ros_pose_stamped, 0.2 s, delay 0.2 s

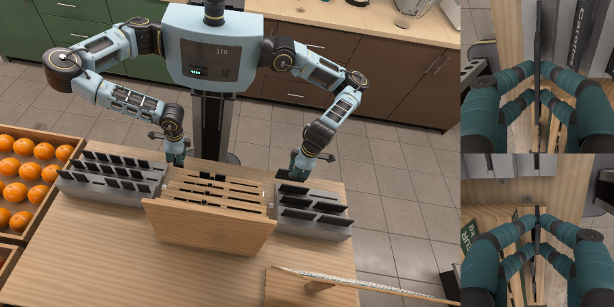R 338 -88 947, 0 0 -100, -100 7 0, 0, tips 19 -8 131, 19 9 131, -19 8 131, -19 -9 131. L 365 344 985, -1 -2 -100, 100 -6 -1, 0, tips 19 8 131, 19 -8 131, -19 -8 131, -19 8 131. Base. Camera 858 75 1754, -58 3 -82, -8 99 9
right_pose: {position: {x: 0.3378, y: -0.0882, z: 0.9466}, orientation: {x: 0.682, y: -0.731, z: 0.002, w: 0.001}}
right_gripper: {position: 0.0002}
right_thumb: {thumb_x: 0.0186, thumb_y: -0.0076, thumb_z: 0.1309}
right_index: {index_x: 0.0186, index_y: 0.0088, index_z: 0.1315}
right_middle: {middle_x: -0.0186, middle_y: 0.0081, middle_z: 0.1307}
right_ring: {ring_x: -0.0186, ring_y: -0.0085, ring_z: 0.1307}
left_pose: {position: {x: 0.3652, y: 0.3441, z: 0.9848}, orientation: {x: 0.728, y: 0.686, z: -0.008, w: 0.004}}
left_gripper: {position: 0.0003}
left_thumb: {thumb_x: 0.0186, thumb_y: 0.0081, thumb_z: 0.1306}
left_index: {index_x: 0.0186, index_y: -0.0084, index_z: 0.1309}
left_middle: {middle_x: -0.0186, middle_y: -0.0082, middle_z: 0.1310}
left_ring: {ring_x: -0.0186, ring_y: 0.0084, ring_z: 0.1307}
base: {forward: 0.0000, left: 0.0000, turn_left: 0.000}

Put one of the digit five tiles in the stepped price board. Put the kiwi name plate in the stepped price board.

right_pose: {position: {x: 0.3408, y: -0.0399, z: 0.9381}, orientation: {x: 0.683, y: -0.731, z: 0.001, w: -0.002}}
right_gripper: {position: 0.0000}
right_thumb: {thumb_x: 0.0186, thumb_y: 0.0053, thumb_z: 0.1249}
right_index: {index_x: 0.0186, index_y: -0.0113, index_z: 0.1213}
right_middle: {middle_x: -0.0186, middle_y: -0.0093, middle_z: 0.1217}
right_ring: {ring_x: -0.0186, ring_y: 0.0092, ring_z: 0.1215}
left_pose: {position: {x: 0.3590, y: 0.2307, z: 0.9585}, orientation: {x: 0.731, y: 0.682, z: -0.017, w: 0.012}}
left_gripper: {position: 0.0000}
left_thumb: {thumb_x: 0.0186, thumb_y: -0.0037, thumb_z: 0.1253}
left_index: {index_x: 0.0186, index_y: 0.0094, index_z: 0.1217}
left_middle: {middle_x: -0.0186, middle_y: 0.0104, middle_z: 0.1215}
left_ring: {ring_x: -0.0186, ring_y: -0.0094, ring_z: 0.1210}
